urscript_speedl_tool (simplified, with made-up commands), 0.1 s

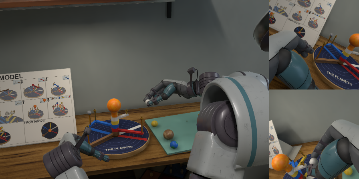R 50 595 1236, -84 47 -25, -28 1 96, 7, tips 23 38 153, 24 76 155, 9 55 84. L -164 654 978, 52 61 59, 72 5 -69, 119, tips 21 14 152, 30 -130 154, 6 -130 155. Base. Camera 757, -1 40 92, 100 2 0

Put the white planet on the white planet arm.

right: speedl(in_tool([0.092, 0.070, 0.190, 0.00, 0.00, 0.00]), a=5)
right: rq_move(255)
right: set_thumb([0.009, 0.012, -0.004])
right: set_index([0.007, -0.017, -0.001])
right: set_middle([0.000, 0.000, 0.000])
left: speedl(in_tool([0.000, 0.000, 0.000, 0.00, 0.00, 0.00]), a=5)
left: rq_move(0)
left: set_thumb([0.000, 0.000, 0.000])
left: set_index([0.000, 0.000, 0.000])
left: set_middle([0.000, 0.000, 0.000])
set_base([0.000, 0.000, 0.00])
